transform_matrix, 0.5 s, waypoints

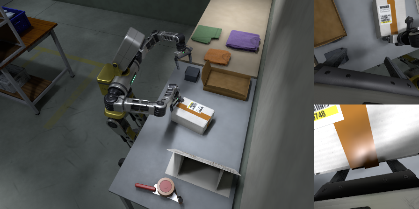R 397 90 52, 16 -6 -99, -33 -94 0, 100. L 405 315 308, 27 -22 -94, -64 -77 0, 110. Base. Camera 596 -966 1411, -20 60 -77, 96 27 -4
right matrix: 0.931 -0.328 0.158 0.397 -0.323 -0.945 -0.059 0.090 0.168 0.004 -0.986 0.052; gripper: 0.100
left matrix: 0.720 -0.641 0.265 0.405 -0.601 -0.768 -0.222 0.315 0.346 0.000 -0.938 0.308; gripper: 0.110
base: 0.000 0.000 0.000

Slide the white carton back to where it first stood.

right matrix: 0.930 -0.330 0.161 0.471 -0.324 -0.944 -0.058 0.064 0.172 0.002 -0.985 0.053
left matrix: 0.720 -0.641 0.265 0.405 -0.602 -0.767 -0.222 0.315 0.346 0.000 -0.938 0.308
